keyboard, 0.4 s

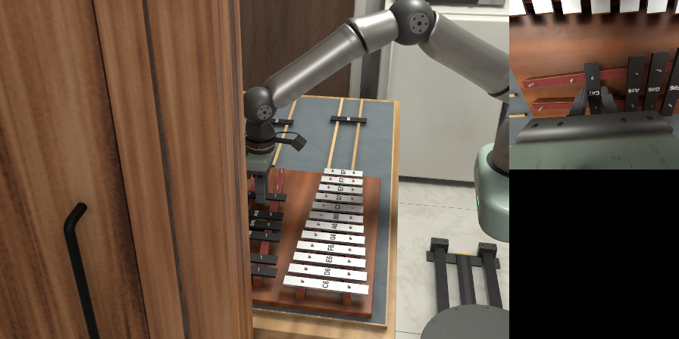R -6 797 1165, 1 100 0, -20 0 -98, 27. Base. Camera 1714, -2 53 85, 100 3 0

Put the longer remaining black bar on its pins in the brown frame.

> d9 r34 w16
